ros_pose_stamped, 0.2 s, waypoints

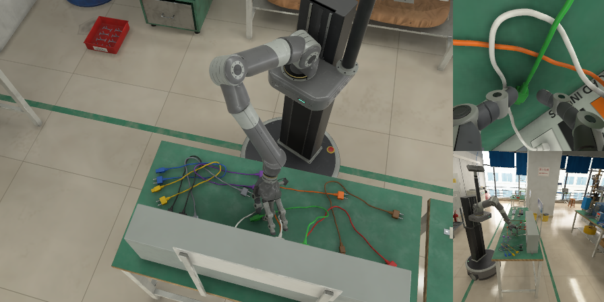R 568 207 821, 47 19 -86, 29 89 35, 26, tips 0 -27 175, 30 123 158, 0 22 176, -30 122 159. Base. Camera 1091 554 2471, -35 -35 -87, -64 77 -5
pose: {position: {x: 0.5685, y: 0.2069, z: 0.8214}, orientation: {x: 0.188, y: 0.946, z: 0.143, w: 0.223}}
gripper: {position: 0.0258}
thumb: {thumb_x: 0.0000, thumb_y: -0.0273, thumb_z: 0.1749}
index: {index_x: 0.0303, index_y: 0.1225, index_z: 0.1584}
middle: {middle_x: 0.0000, middle_y: 0.0218, middle_z: 0.1765}
ring: {ring_x: -0.0303, ring_y: 0.1221, ring_z: 0.1590}
base: {forward: 0.0000, left: 0.0000, turn_left: 0.000}

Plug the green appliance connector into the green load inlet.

pose: {position: {x: 0.5713, y: 0.2065, z: 0.8202}, orientation: {x: 0.195, y: 0.952, z: 0.082, w: 0.222}}
gripper: {position: 0.0327}
thumb: {thumb_x: 0.0000, thumb_y: -0.0295, thumb_z: 0.1759}
index: {index_x: 0.0303, index_y: 0.1242, index_z: 0.1570}
middle: {middle_x: 0.0000, middle_y: 0.0272, middle_z: 0.1780}
ring: {ring_x: -0.0303, ring_y: 0.1242, ring_z: 0.1569}
base: {forward: 0.0002, left: 0.0000, turn_left: 0.000}
